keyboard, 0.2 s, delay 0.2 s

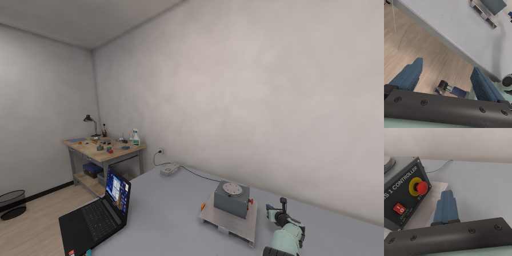R 468 610 689, 7 34 94, 100 0 -8, 0. L -353 513 86, 41 61 68, 91 -35 -23, 94. Camera 726, 0 17 99, 100 0 0

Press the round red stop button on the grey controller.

R> a17 f13 w25
